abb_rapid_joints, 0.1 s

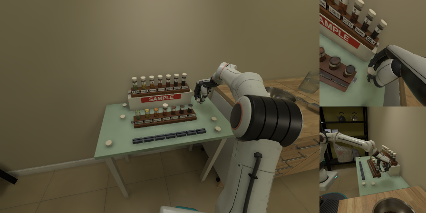R joints 8 26 78 9 51 -51, 776 -19 108, 1 0 -100, 95 31 1, 24, tips 21 43 176, 34 90 178, 8 88 177, -14 58 83, -30 58 75. Torso joints 355. Base. Head 7 38. Camera 27 167 614, 78 10 -62, 13 -99 0
MoveAbsJ [7.9,25.7,78.0,9.3,50.9,-51.4], vmax, fine, tool0;
g_MoveTo 24.2;
Set_thumb [21.1,43.3,175.9];
Set_index [34.4,90.0,178.1];
Set_middle [8.4,87.7,177.0];
Set_ring [-14.2,58.0,82.7];
Set_little [-30.4,58.2,74.5];
Set_torso [355.3];
Set_base [0.0,0.0,0.0];
Set_head [7.5,38.3];

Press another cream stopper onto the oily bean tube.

MoveAbsJ [5.5,20.7,80.7,6.4,52.7,-47.6], vmax, fine, tool0;
g_MoveTo 9.2;
Set_thumb [24.4,71.8,165.9];
Set_index [31.7,73.2,172.3];
Set_middle [8.5,75.5,172.0];
Set_ring [-14.4,59.5,80.4];
Set_little [-30.2,58.8,73.0];
Set_base [0.0,-0.1,0.0];
